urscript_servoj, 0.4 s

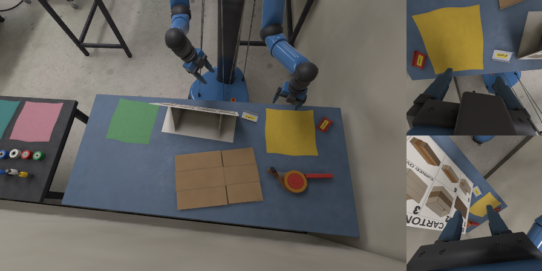R joints -24 24 98 32 -109 -35, 491 93 315, -8 52 -85, -95 23 23, 53. L joints 35 17 97 0 -113 -35, 447 470 223, 0 0 -100, 0 -100 0, 94. Torso joints 827. Base. Camera 1003 333 1067, -30 -18 -94, -38 92 -6
servoj([-0.4242, 0.4112, 1.7026, 0.5596, -1.8965, -0.6089]) # right
rq_move(112) # right
servoj([0.6054, 0.2937, 1.6873, -0.0002, -1.9809, -0.6054]) # left
rq_move(0) # left
set_torso([0.827])
set_base([0.000, 0.000, 0.0000])

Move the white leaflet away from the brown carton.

servoj([-0.4232, 0.4943, 1.5771, 0.6110, -1.9437, -0.7242]) # right
rq_move(111) # right
servoj([0.6056, 0.2932, 1.6886, 0.0000, -1.9818, -0.6055]) # left
